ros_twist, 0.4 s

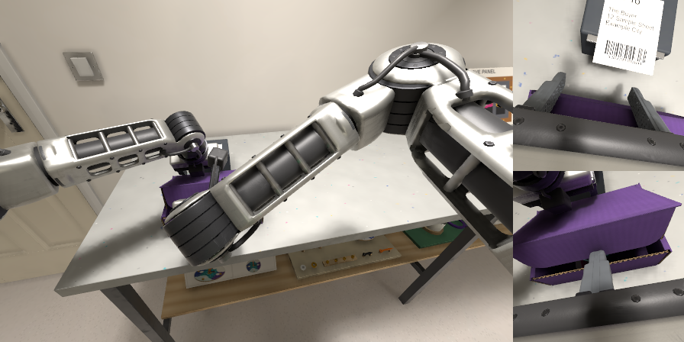R 434 7 91, 79 -3 -61, -3 -100 0, 0. L 607 44 59, 55 -2 -84, -3 -100 0, 90. Base. Head -11 36. Camera 125 -17 389, 80 -16 -58, -20 -98 0

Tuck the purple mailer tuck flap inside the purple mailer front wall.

right_twist: {linear: {x: -0.012, y: 0.001, z: -0.016}, angular: {x: 0.00, y: 0.01, z: 0.00}}
right_gripper: {position: 0.000}
left_twist: {linear: {x: 0.032, y: -0.001, z: -0.046}, angular: {x: 0.00, y: 0.00, z: 0.00}}
left_gripper: {position: 0.090}
cmd_vel: {linear: {x: 0.000, y: 0.000}, angular: {z: 0.000}}
head: {pan: 0.00, tilt: 0.00}
